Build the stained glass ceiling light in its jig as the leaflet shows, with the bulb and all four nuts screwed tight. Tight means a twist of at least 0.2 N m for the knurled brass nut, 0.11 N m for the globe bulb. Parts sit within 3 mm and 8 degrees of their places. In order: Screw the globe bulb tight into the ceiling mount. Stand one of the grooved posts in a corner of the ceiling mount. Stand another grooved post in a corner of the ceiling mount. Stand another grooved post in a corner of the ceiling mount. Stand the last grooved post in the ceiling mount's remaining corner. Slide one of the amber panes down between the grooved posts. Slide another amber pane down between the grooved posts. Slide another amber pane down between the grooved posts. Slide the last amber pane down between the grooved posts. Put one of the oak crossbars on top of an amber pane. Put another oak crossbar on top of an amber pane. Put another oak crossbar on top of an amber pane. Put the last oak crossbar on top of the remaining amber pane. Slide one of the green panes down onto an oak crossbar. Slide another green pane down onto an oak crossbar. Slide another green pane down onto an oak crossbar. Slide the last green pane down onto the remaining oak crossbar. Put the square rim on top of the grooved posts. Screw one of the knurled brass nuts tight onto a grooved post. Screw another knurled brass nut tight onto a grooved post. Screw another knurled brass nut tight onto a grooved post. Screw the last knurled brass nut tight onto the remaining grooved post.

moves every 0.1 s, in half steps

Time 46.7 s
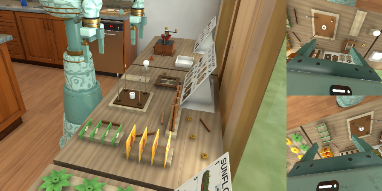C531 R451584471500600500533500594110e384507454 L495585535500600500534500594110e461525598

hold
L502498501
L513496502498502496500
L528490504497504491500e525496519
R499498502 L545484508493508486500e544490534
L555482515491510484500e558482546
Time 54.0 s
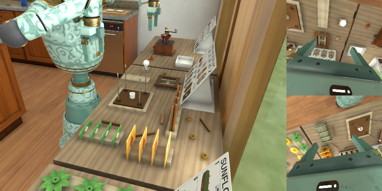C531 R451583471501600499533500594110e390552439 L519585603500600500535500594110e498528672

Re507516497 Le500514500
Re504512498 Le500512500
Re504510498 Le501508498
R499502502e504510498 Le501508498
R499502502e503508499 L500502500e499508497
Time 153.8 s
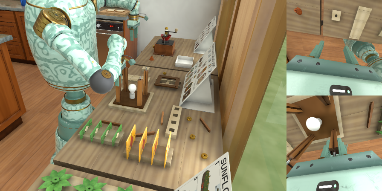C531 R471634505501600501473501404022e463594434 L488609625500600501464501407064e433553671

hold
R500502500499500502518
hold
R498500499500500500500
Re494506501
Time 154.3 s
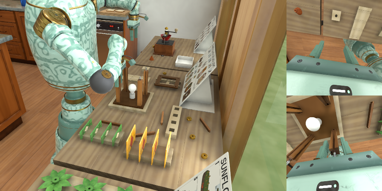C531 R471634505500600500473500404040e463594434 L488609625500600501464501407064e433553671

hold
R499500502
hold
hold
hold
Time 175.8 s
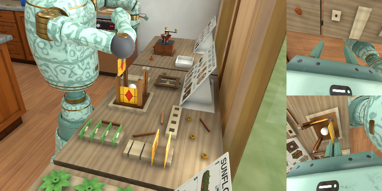C531 R475607519500600500404500527003e482563448 L488609625500600501464501407064e433553671

R500514500
R500532500
R498552499
R498568499e482566498
R499578497e476576496
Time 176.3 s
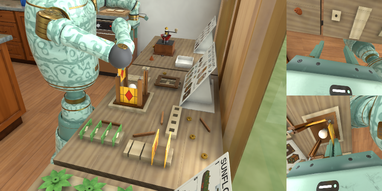C531 R475621519500600500404500527003e480573447 L488609625500600500464501407064e433553671

R499578497e473572497
R499578497e469568499
R499576497e468564498
R499564497e469554499
R499548497
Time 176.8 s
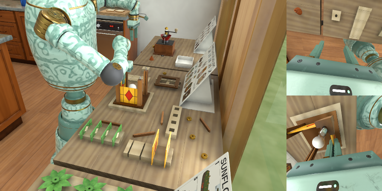C531 R475639519500600501404500527003e471592446 L488609625500600500464501407064e433553671

R499530497498500499500
R500518500
hold
R499508497
hold
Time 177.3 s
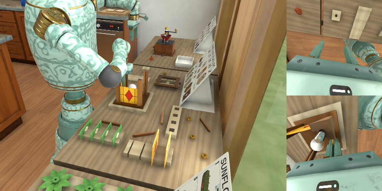C531 R475643519501600501404500527003e469594446 L488609625500600500464501407064e433553671

hold
R499510497497500501521
hold
R500504500500500500500
hold
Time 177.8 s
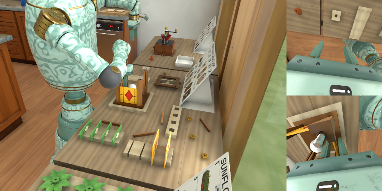C531 R475644519501600500404500527024e469595447 L488609625500600500464501407064e433553671

hold
hold
R500498500
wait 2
R499482502
R499460502
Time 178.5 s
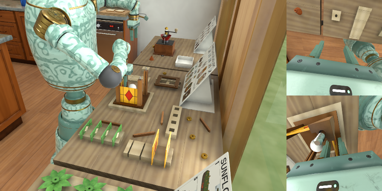C531 R475642519501600501404500527024e470594447 L488609625500600501464501407064e433553671

R500428500
R500400500e540422501
R501386498e540408501
R505382489e533398493
R515400460e510414461
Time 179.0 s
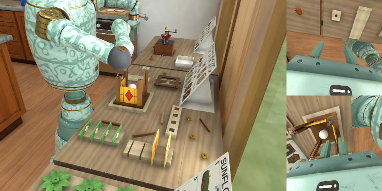C531 R475619518501600500404501527024e479572446 L488609625500600501464501407064e433553671

R525428427501502503500e481442427
R536460399e455474405
R543484382e436498397
R543504377500500500500e425516404
R543516377e420524415
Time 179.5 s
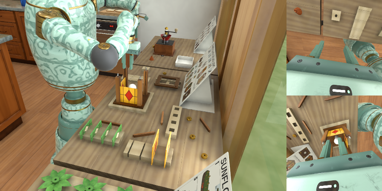C531 R485607491500600501404500528024e466566422 L488609625500600500464501407064e433553671

R545526376
R545532376
R543536377
R542538379
R542540379
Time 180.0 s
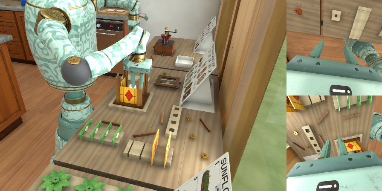C531 R497615458500600501404499528024e446572408 L488609625500600500464501407064e433553671

R542544379e457524485
R542546379
R542548379
R540550382
R537550387
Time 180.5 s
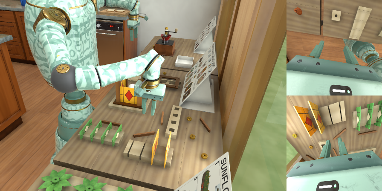C531 R509628426499600501404499528024e440578406 L488609625500600500464501407064e433553671

R531544403
R525536427
R514526454
R506518477
R502510489
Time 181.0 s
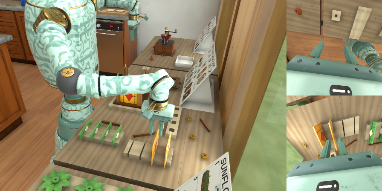C531 R515637410499600500404499528024e443581409 L488609625500600501464501407064e433553671

hold
R498500499
hold
hold
hold
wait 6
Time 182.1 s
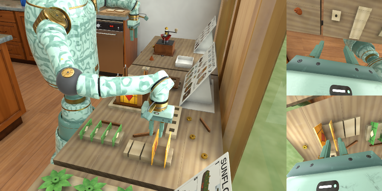C531 R515637409499600500404500528024e442581409 L488609625500600501464501407064e433553671

R500510500501500498500
R500520500
R500532500
R502538501
R502534501
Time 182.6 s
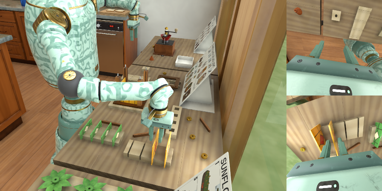C531 R515645410500600501404500528024e443584410 L488609625500600501464501407064e433553671

R500526500
R500512500
hold
hold
R500500500498500499476
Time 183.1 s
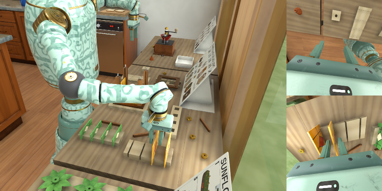C531 R515647410500600500404500528024e443585411 L488609625500600501464501407064e433553671

hold
hold
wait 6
R501500498
hold
hold
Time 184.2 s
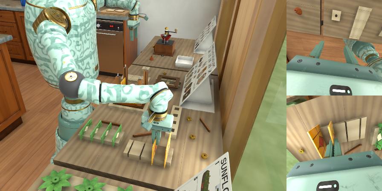C531 R515647410500600500404500528003e443585411 L488609625500600500464501407064e433553671

R499482497
R500460500501498498500
R499428504501494498500
R498400513500488500500
R492386533500478500500
